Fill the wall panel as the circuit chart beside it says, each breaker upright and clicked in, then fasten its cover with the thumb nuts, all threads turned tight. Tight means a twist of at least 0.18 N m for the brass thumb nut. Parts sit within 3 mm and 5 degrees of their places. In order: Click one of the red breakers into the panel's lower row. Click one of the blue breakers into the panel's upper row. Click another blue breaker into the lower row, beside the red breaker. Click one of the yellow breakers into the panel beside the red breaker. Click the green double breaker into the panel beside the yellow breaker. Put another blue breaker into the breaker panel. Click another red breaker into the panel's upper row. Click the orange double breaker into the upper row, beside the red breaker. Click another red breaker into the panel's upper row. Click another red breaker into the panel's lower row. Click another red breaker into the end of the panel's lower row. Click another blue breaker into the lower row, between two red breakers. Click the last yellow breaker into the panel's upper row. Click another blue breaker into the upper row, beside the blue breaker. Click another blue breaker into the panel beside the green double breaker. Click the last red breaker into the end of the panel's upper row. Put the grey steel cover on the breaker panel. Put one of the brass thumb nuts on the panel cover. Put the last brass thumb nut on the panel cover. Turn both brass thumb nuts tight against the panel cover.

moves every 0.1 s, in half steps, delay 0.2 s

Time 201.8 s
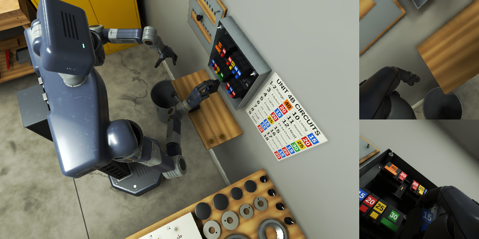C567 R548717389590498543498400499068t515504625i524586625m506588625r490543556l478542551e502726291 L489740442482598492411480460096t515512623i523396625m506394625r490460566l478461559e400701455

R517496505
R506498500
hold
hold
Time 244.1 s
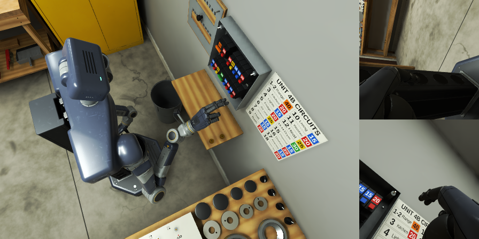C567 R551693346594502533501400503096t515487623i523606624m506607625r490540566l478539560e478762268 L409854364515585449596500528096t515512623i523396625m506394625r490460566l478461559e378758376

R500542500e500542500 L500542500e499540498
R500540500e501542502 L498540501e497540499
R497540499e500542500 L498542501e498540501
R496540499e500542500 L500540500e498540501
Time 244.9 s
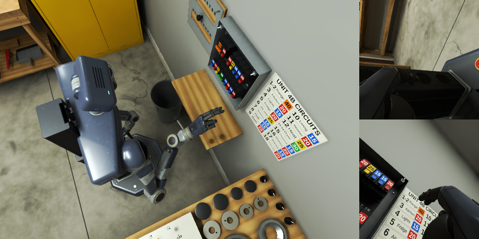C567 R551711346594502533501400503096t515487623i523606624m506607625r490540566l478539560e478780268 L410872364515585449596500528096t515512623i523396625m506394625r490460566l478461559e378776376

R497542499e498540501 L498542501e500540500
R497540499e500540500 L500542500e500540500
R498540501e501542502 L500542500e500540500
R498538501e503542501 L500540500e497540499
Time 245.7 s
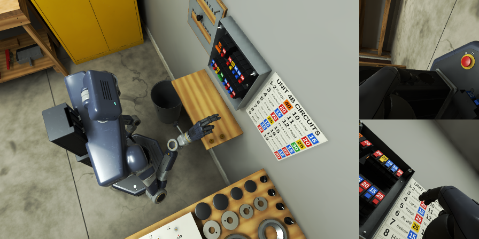C567 R552730346594502533501400503096t515487623i523606624m506607625r490540566l478539560e478799268 L410891364515585449596500528096t515512623i523396625m506394625r490460566l478461559e378795376

R500540500e501542502 L500542500e499540498
R500538500e503542501 L500540500e499540498
R498534501e505540502 L500536500e496538499
R497528499e510540503 L499528498e493534498
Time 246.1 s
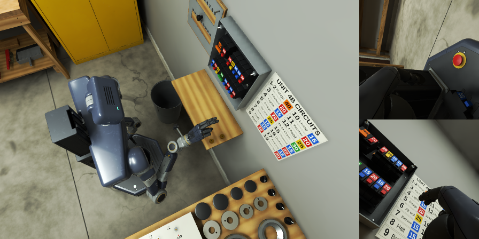C567 R552739346594502533501400503096t515487623i523606624m506607625r490540566l478539560e478808268 L410900364515585449596500528096t515512623i523396625m506394625r490460566l478461559e378804376

R497522499e508530504 L500522500e493526498
R498514501e503518501 L500516500e497516499
R498506501e500506500 L498508501
Re498500501
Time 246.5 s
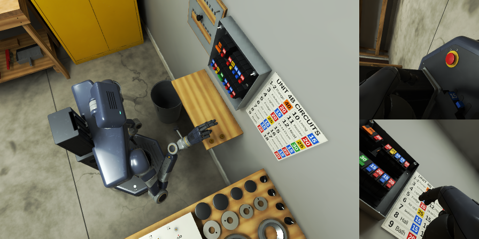C567 R551746346594502533501400503096t515487623i523606624m506607625r490540566l478539560e479817268 L410907364515585449596500528096t515512623i523396625m506394625r490460566l478461559e377812376

R500500500500502500500
hold
hold
hold
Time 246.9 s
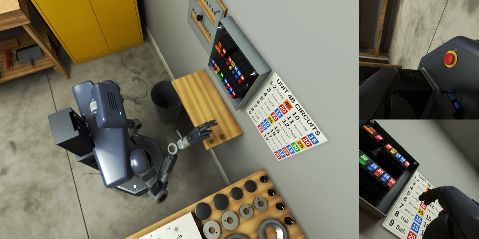C567 R552747346594502533501400503096t515487623i523606624m506607625r490540566l478539560e479817269 L410908364515585449596500528096t515512623i523396625m506394625r490460566l478461559e377813376

hold
hold
hold
R497500499
hold
R498500501
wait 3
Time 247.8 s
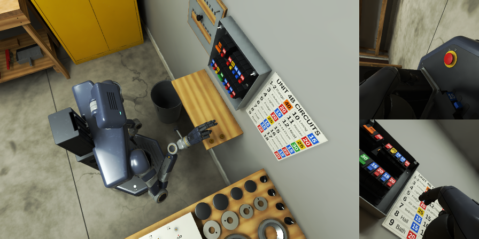C567 R551747346595502533501400503096t515487623i523606624m506607625r490540566l478539560e479817269 L410908364515585449596500528096t515512623i523396625m506394625r490460566l478461559e377813376

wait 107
L499506496502500499500t500495501i500505500m500505500
L500512494504500501500
L499520490507502502500t500495501m500505500
L500528487509502501500t500494500m500505500
L501534485511502502500i501497498m500505500
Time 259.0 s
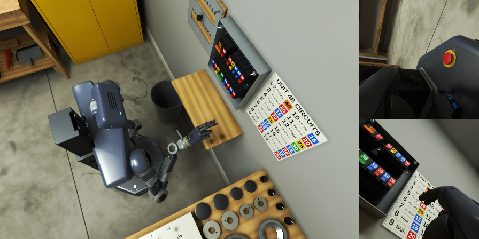C567 R552747346595502532501400503096t515487623i523606624m506607625r490540566l478539560e479817269 L409910363514586451596500528092t515508624i523403627m506398625r490460566l478461559e377813376

L500534483511504502500t500497500i501496498
L499530485509502501500t500494501m500504500
L500526489507502502500t500482501i500502500m500509500r500500498l501500498
L501522491t500501500i500496498m501500500r500500501l501500500
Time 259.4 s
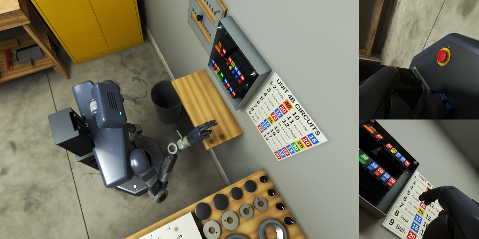C567 R552747346595502532501400503096t515487623i523606624m506607625r490540566l478539560e479817269 L410917360512590458597499526084t515503624i523405627m506403625r490460566l478461559e380815376

L502518495i500495498m500498500r500500501
L501512497i501492497r500500501
L501508497l500500501
hold
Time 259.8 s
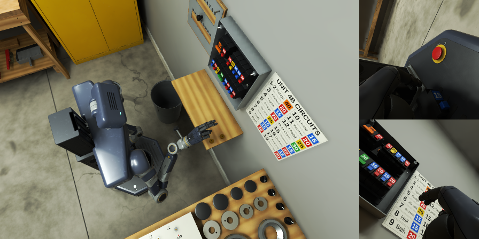C567 R552747346595502532501400503096t515487623i523606624m506607625r490540566l478539560e479817269 L410922359511591460597500525080t515500625i523406628m506405625r490460566l479461559e383817377

hold
Lt500489501i500497499m500505500r500500499l500500499
Lt501477501i499502501m500511500r500500497l500500497
Lt501468499i499508501m500515499l501500497
Lt500509499i500498498m500495500r500500501l500500501
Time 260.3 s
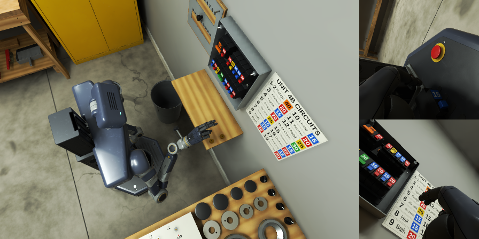C567 R552747346595502532501400503096t515487623i523606624m506607625r490540566l478539560e479817269 L410923358511591460597500525081t515501625i524405627m506405625r490460566l479461560e384817378

Lt499520499l500500502
hold
hold
hold
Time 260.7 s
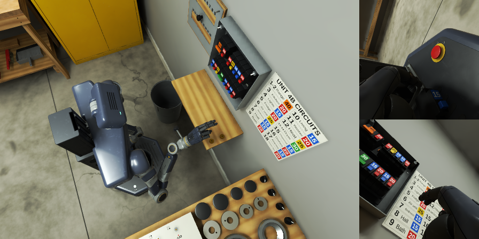C567 R552747346595502532501400503096t515487623i523606624m506607625r490540566l478539560e479817269 L410922358511591459597500525071t515493626i523407627m506408625r490460565l479461559e384817378

hold
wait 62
L502510495
L503520490
L502520493500498500500
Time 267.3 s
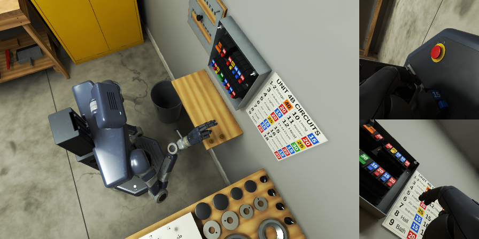C567 R552747346595502532501400503096t515487623i523606624m506607625r490540566l478539560e479817269 L410922358511591459597500525084t515503624i523404626m506404625r490460566l478461559e384817378

L501516496
L499514496
L499512498
L499508498
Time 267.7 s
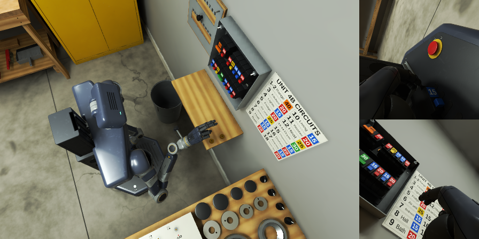C567 R552747346595502532501400503096t515487623i523606624m506607625r490540566l478539560e479817269 L411927357511591460597500526084t515503624i523404626m506404625r490460566l478461559e387819379

L499506498
L499504498
L500502500
hold
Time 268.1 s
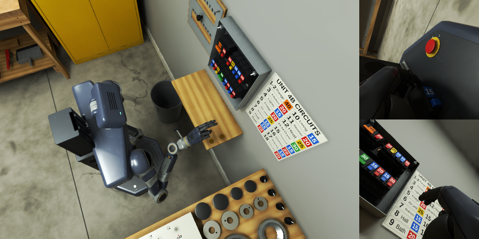C567 R552747346595502532501400503096t515487623i523606624m506607625r490540566l478539560e479817269 L411929356511591460597500526084t515503624i523404626m506404625r490460566l478461559e389819379

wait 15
Lt500495500i500504500m500505500
Lt500491500i500507500m500506500
L500498500t500492501i500503500m500504500r500500499
Lt500499500i500501500m500501500r500500501
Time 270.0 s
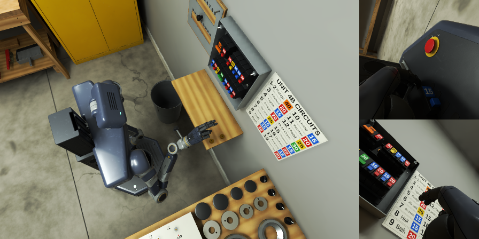C567 R552747346595502532501400503096t515487623i523606624m506607625r490540566l478539560e479817269 L411929356511591460597500526082t515502625i523405626m506405625r490460566l478461559e389820379

Lt500494500i500503500m500504500r500500499
Lt501481499i500509500m500510499r500500498l501500498
Lt501469497i499515500m500516498r500500497
Lt501468496i499516500m500516498r500500497l501500497
Lt501467496i499517500m500518498r500500497
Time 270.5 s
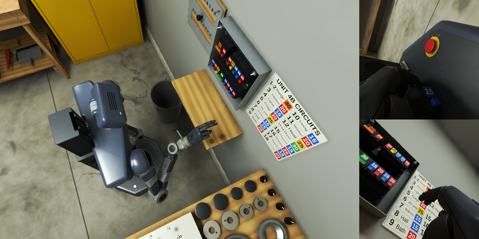C567 R552747346595502532501400503096t515487623i523606624m506607625r490540566l478539560e479817269 L411929356511591460597500526070t515495625i524410625m506409625r490460565l479461558e389820379

Lr500500497l501500498
Lt502468495r500500497l500500498
Lt502467495r500500497l500500498
hold
Lr500499497l500499498
L501498502
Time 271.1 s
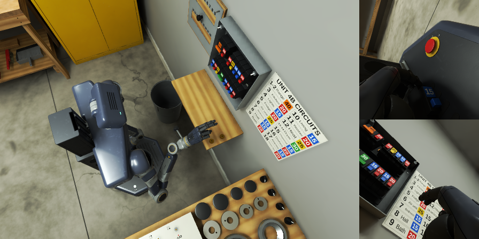C567 R552747346595502532501400503096t515487623i523606624m506607625r490540566l478539560e479817269 L411929356511591460597500526069t515494625i524410626m507410625r490460560l479461554e389820379

L501494502
L501488504r500499499l500499498
L502482506
L501476508
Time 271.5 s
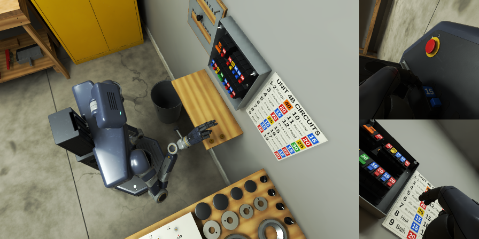C567 R552747346595502532501400503096t515487623i523606624m506607625r490540566l478539560e479817269 L411928357511591460597500526069t515494625i524410626m507410625r490459557l479460552e388819379

L502470512r499499499l500499500
L501462516
L503452520e472486497
L501448521
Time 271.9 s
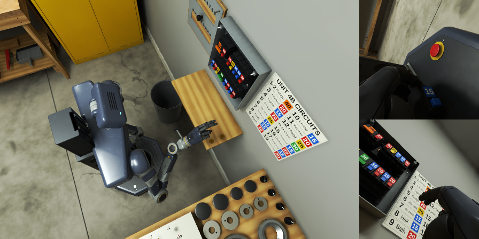C567 R552747346595502532501400503096t515487623i523606624m506607625r490540566l478539560e479817269 L411922359511591460597500526069t515494625i524410626m507410625r490458556l478458551e385818378

L501446521e478482478
L500452519e486484471
L501466515e492490482
L501482508
